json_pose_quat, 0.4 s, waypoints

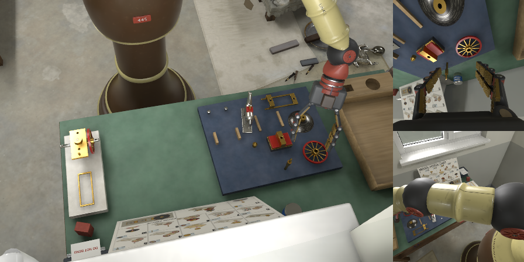R 736 415 108, 50 -28 -82, 51 86 2, 94. Camera 1151 -96 1126, -46 16 -88, 26 97 4
{"arm": {"position": [0.736, 0.415, 0.108], "rotation": [0.290, 0.256, 0.919, -0.070], "gripper": 0.094}}

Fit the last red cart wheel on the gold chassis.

{"arm": {"position": [0.747, 0.450, 0.067], "rotation": [0.292, 0.252, 0.921, -0.063]}}
